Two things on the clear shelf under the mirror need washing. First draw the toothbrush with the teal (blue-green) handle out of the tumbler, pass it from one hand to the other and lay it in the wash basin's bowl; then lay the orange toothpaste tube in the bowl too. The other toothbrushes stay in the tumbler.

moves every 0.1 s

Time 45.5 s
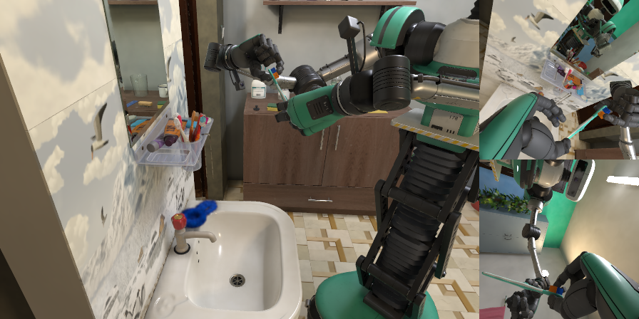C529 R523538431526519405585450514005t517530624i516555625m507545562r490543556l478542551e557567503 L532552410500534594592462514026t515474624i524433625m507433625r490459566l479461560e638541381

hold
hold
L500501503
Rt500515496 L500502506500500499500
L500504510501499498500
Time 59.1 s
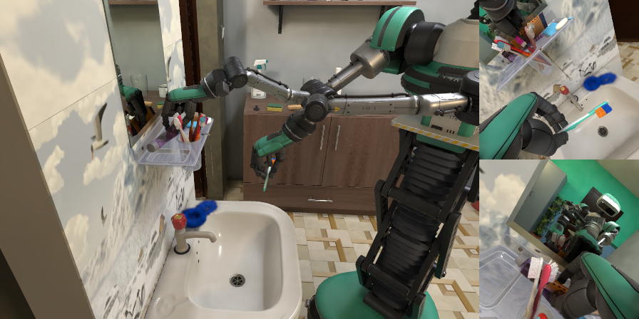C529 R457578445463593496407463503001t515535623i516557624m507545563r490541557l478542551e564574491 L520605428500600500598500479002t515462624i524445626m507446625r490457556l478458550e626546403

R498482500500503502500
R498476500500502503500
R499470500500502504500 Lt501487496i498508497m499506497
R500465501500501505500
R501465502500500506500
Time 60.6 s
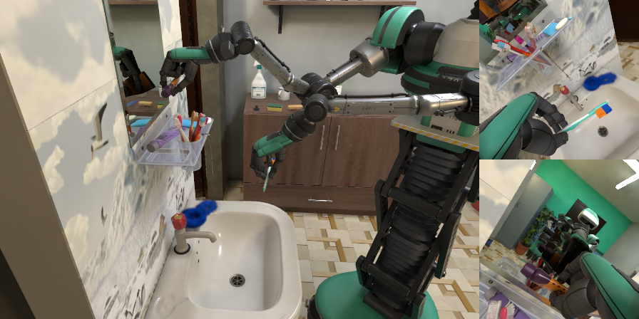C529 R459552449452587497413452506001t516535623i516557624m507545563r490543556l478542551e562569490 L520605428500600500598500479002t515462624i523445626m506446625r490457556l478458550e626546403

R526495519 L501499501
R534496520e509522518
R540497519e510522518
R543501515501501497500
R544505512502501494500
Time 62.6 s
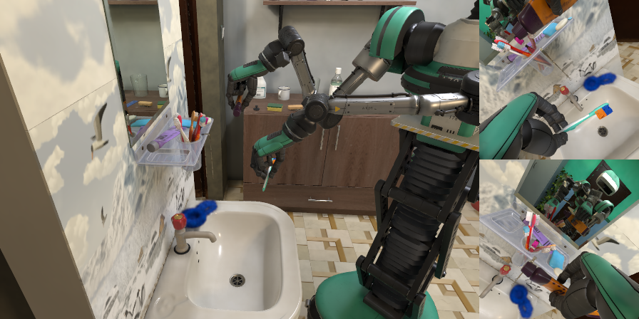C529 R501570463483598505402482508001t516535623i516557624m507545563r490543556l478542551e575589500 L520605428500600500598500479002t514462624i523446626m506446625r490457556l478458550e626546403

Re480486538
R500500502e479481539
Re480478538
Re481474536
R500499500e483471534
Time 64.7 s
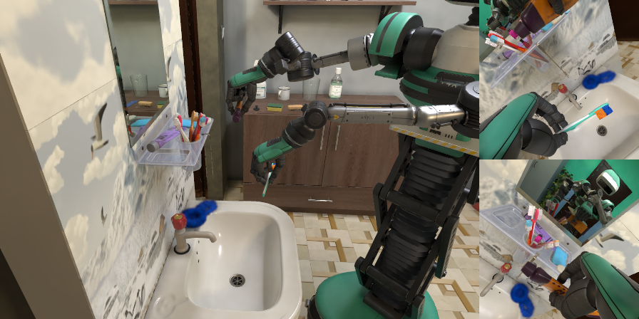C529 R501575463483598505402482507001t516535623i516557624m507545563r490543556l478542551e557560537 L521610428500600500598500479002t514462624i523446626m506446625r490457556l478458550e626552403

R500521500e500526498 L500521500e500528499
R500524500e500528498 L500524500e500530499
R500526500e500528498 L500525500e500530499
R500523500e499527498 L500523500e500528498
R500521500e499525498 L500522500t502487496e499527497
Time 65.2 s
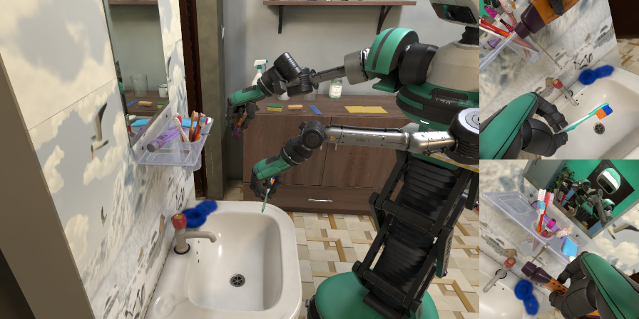C529 R501587463483598505402482507001t516535623i516557624m507545563r490543556l478542551e557574536 L521623428500600500598500478002t514462624i523446626m506446625r490457556l478458550e626567402

R501520500e498525498 L500521500e499526496
R501521500e498526498 L500522499e499527495
R500521500e498526497 L500521499e499528494
R500522499e498526497 L500521499e499528494
R500523499e498526498 L500523500e499528495
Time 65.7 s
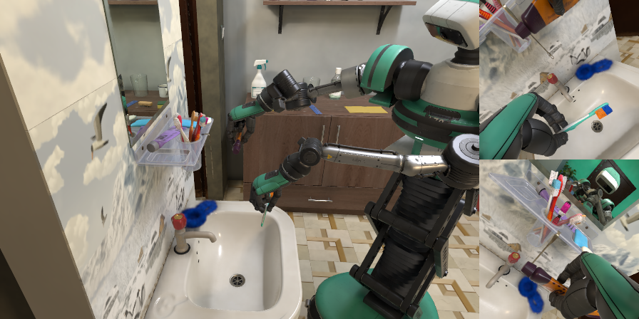C529 R501599463483598505402482507001t516535623i516557624m507545563r490543556l478542551e556587535 L520634428500600500598500478002t515462624i523446626m506446625r490457556l478458550e626581400

R500522500500500499500e498525498 L500522500e499528495
R500522501e498525498 L501523501e499529495
R500521500e498525498 L501522500e499528494
R500522500e498525498 L500522500e498527494
R500521500e497525498 L500520499e498527494
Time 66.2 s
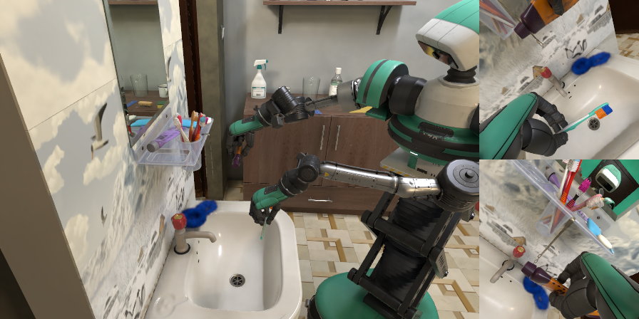C529 R501611463484599505402483507001t516535623i516557624m507545563r490543556l478542551e555600534 L520646428500600500598500478002t515462624i523446626m506446625r490457556l478458550e625595397

R501521500e497524498 L500521500e498528494
R501521500e497524498 L500521500e498528494
R500523500e497525498 L500523500e498529494
R500523500e497526498 L500522500e498529494
R500521500e496525498 L501522500e498529494
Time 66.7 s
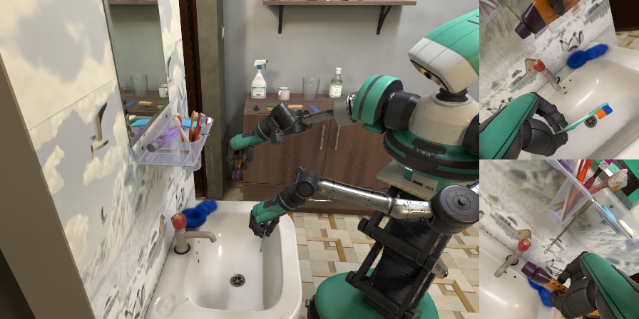C529 R501622463484599505402483507001t516535623i516557624m507545563r490543556l478542551e554613534 L520657428500600500598500478002t515462624i523446626m506446625r490457556l478458550e624610394

R500520500e496524498 L501521500e497528494
R500520500e496524498 L501521499e497528494
R501521499501500500500e496525497 L500520500e497528494
R500520500e496525497 L500520500e497529494
R500521500e496526498 L500522500e496530494
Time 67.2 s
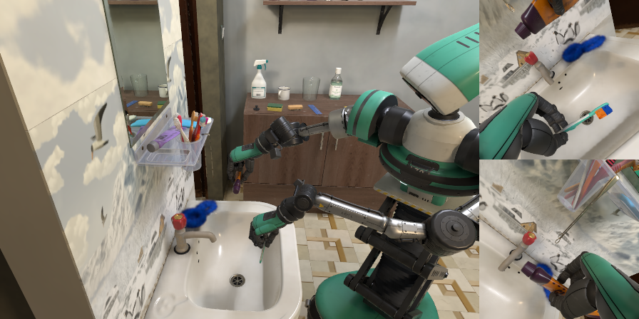C529 R501632463483598506402483507001t516535623i516557624m507545563r490543556l478542551e552625533 L521668428501600500598499478002t515462624i523446626m506446625r490457556l478458550e623624391

R500522500e496527498 L500522500e496531494
R501523499e496528498 L500522500e496532494
R500522500e496527498 L500522500e496532494
R500521500e495527498 L500521500500499500500e496532494
R500521500e495528497 L501521499e496532494
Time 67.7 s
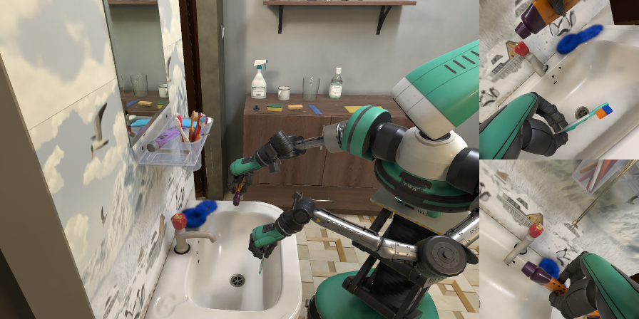C529 R501644463483598506402483507001t516535623i516557624m507545563r490543556l478542551e550639532 L520679428500600500598500479002t515462624i523446626m506446625r490457556l478458550e621640387

R501521500e495529496 L500521499e496532494
R501520500e495529496 L501521500e495532494
R500521500e495530496 L500521501e495534495
R500521500e494528497 L500521500e495535496
R500520500e493524499 L500520500e494535496
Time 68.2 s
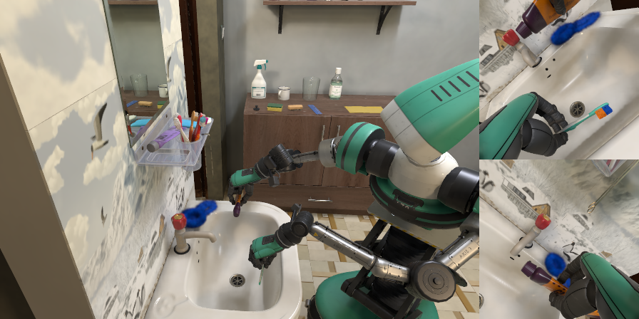C529 R501655463483598506402483507001t516535623i516557624m507545563r490543556l478542551e548654531 L520690428501600500598499479002t515462624i523446626m506446625r490457556l478458550e619657385

R501516501499501500500e492519501 L500517500e494534496
R501513501e491517501 L500513500e493532496
R501509501e493511502 L501510501e494525498
R501506500e496505502 L501505500499500501500e497517500
R501500500e499500502 Le499507502
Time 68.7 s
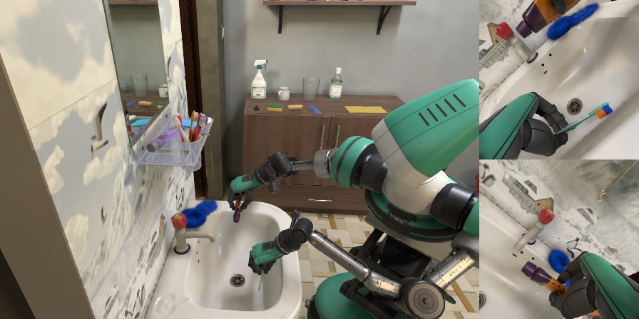C529 R501660463483598505402483508001t516535623i516557624m507545563r490543556l478542551e544661531 L520695428500600500598500479002t515462624i523446626m506446625r490457556l478458550e616671383

R501500501
R500500501500500500500
L500502500
hold
hold
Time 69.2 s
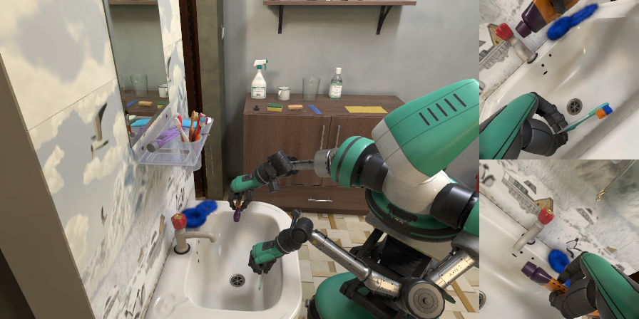C529 R501659463483598505402483508001t516535623i516557624m507545563r490543556l478542551e544660531 L520695428500600500598500479002t515462624i523446626m506446625r490457556l478458550e616672384

L495505500e497496499
L488511500e494490499
L478519500501501499500e489483502
L472525500e485479508
L472527501e485480511
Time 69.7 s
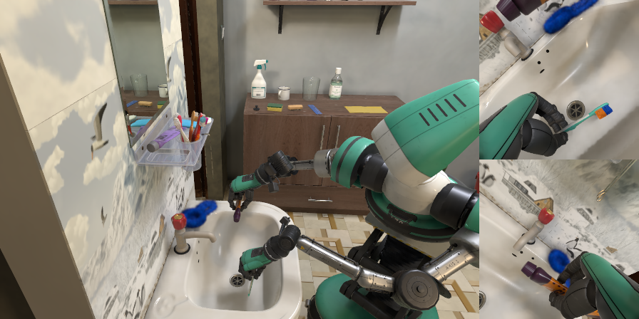C529 R501660463483598505402483508001t516535623i516557624m507545563r490543556l478542551e544661531 L510704428501600500598499478002t515462624i523446626m506446625r490457556l478458550e610663386

L477525502e487482512
L485518502e491488510
L492511501e495493507
R501500500 L497506502
hold
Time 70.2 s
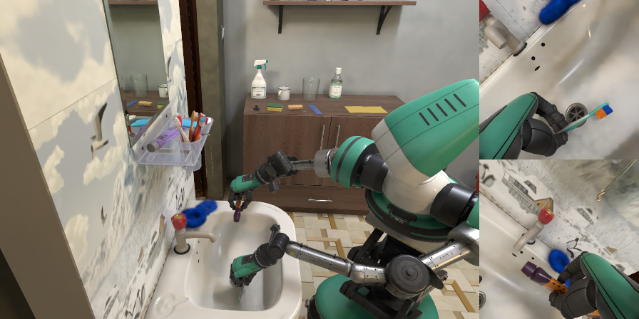C529 R501660463483598505402483508001t516535623i516557624m507545563r490543556l478542551e544660531 L506710428500600500598499478002t515462624i523446626m506446625r490457556l478458550e608660389

hold
L500500500
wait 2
L500502500
L500504500e499497498
L501506500e499496497
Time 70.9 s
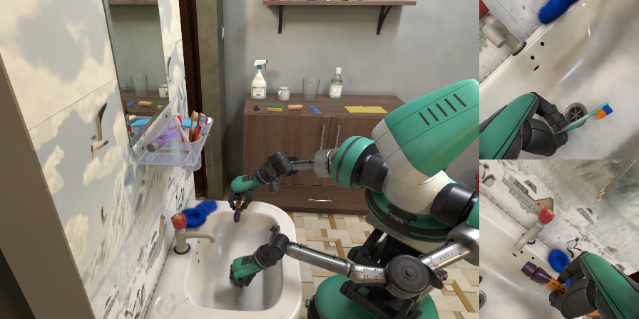C529 R501660463483598505402483508001t516535623i516557624m507545563r490543556l478542551e544661531 L505711429500600500598500478002t515462624i523446626m506446625r490457556l478458550e608659390

L501506500e499496497
L501506501e500498499
L500507500e500498500
L500506500e500498500
L500506500e500499500
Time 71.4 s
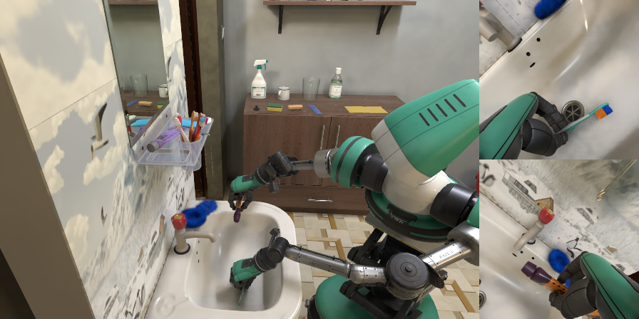C529 R501660463483598505402483508001t516535623i516557624m507545563r490543556l478542551e544661531 L505714428500600500598500479002t515462624i523446626m506446625r490457556l478458550e607658389

L500505500
L500504500
L500499500
hold
hold
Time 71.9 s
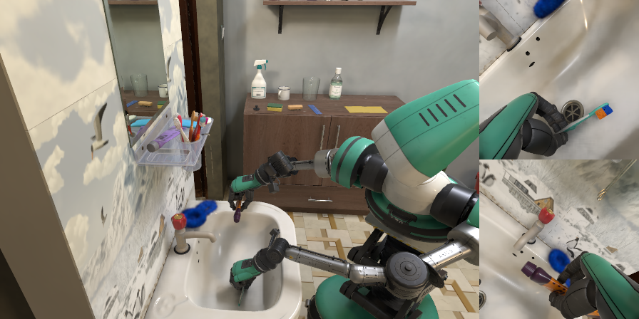C529 R501660463483598505402483508001t516535623i516557624m507545563r490543556l478542551e544661531 L505714428500600500598500479002t515462624i523446626m506446625r490457556l478458550e607658389

L501500500
hold
Rt502511496i501490497
Lt500493498i499504498m500503499
Lt500499500i500501500m500501500
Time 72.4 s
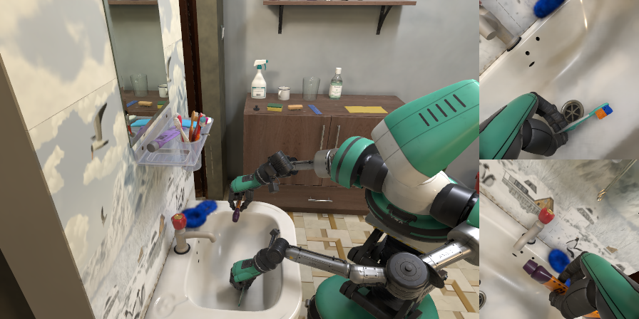C529 R501660463483598505402483508000t517536623i516558625m507545563r490543556l478542551e544661531 L505714428500600500598500479002t514463624i523446625m506445625r490457556l478458550e607658389

Ri502488496 Lt500501500i500499500m500499500
Lt500501500i500498500m500498500e500497498
Lt500502500i500498500m500497500
Lt500503500i500497500m500497500
Lt500509500i500491500m500491500r500502504l500501503
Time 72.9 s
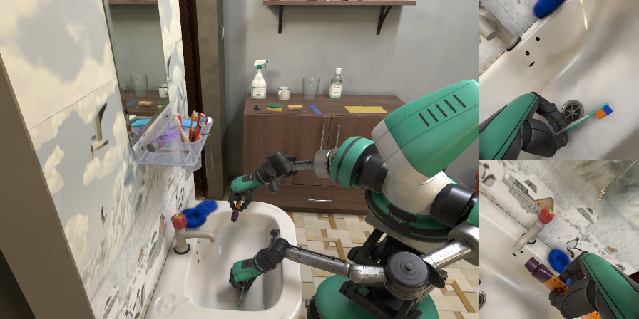C529 R501660463483598505402483508000t517536623i516558625m507545563r490543556l478542551e544661531 L505714428500600500598500479008t514465625i523443626m506442626r490457556l478458550e607657388

Lt501512500i500491500m500491500
Lt501511500r500502507l501502506
Lt501507499l500501503
Lt500501500r500500504l501502503
Lt500496500r500500502l501501503
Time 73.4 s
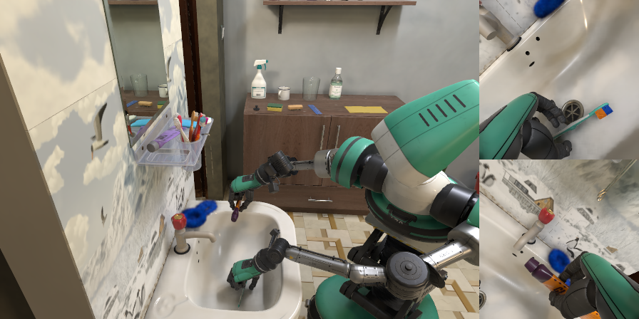C529 R501660463483598505402483508000t517536623i516558625m507545563r490543556l478542551e544661531 L505714428500600500598500479029t515478624i523434626m506434626r490459564l478461556e607657388

Lr500500502
L500499501
Rt500510497i502487495 Ll500500501e499495499
L501498500
L501494499
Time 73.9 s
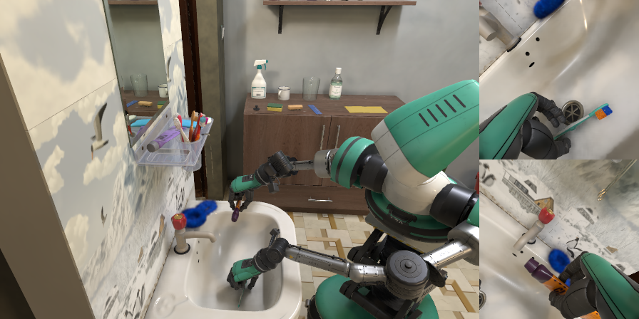C529 R501660463483598505402483508000t517536623i516557625m507545563r490543556l478542551e544661531 L505714428500600500598500479025t515473624i523434626m506433626r490459566l479461559e607656388

L503489498
L503481494
L504473488
L506466481e505482478
L507461474e507475473
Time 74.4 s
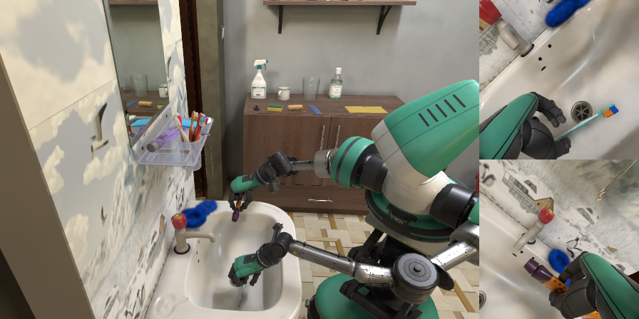C529 R501660463483598505402483508000t517536623i516557625m507545563r490543556l478542551e544661531 L507704424500600500598500479025t515473624i523434626m506433626r490459566l479461559e608651381

L509459468e510473471
L510459465e512476471
L512459462e515479472
L513460461e516482473
L516461461e519484474
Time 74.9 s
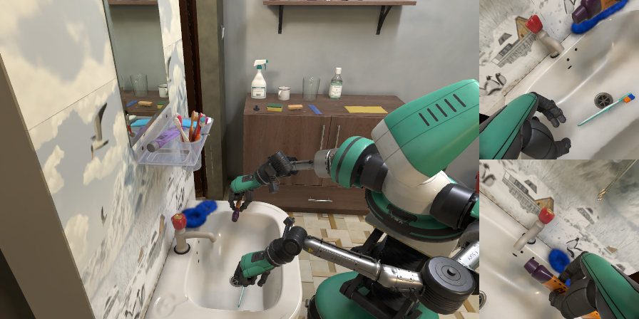C529 R501660463483598505402483508000t517536623i516557625m507545563r490543556l478542551e544661531 L512683406500600500598500479025t515473624i523434626m506433626r490459566l479461559e614640367

L520464461e521487474
L522466461e524488474
L524470463e524490476
L521476469e521493481
L515482477500501500500e515494488
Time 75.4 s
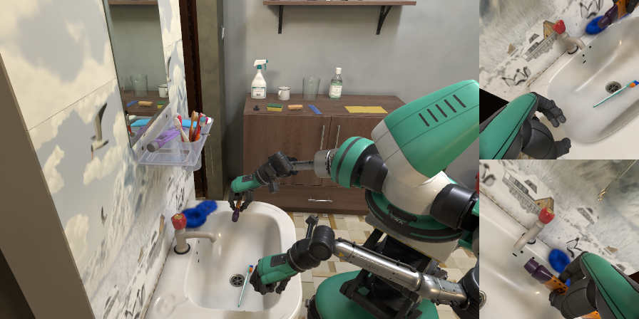C529 R501660463483598505402483508000t517536623i516557625m507545563r490543556l478542551e544661531 L522668388500600500598501479025t515473624i523434626m506433626r490459566l479461559e626634354

L509490487
hold
Rt499510497
hold
hold
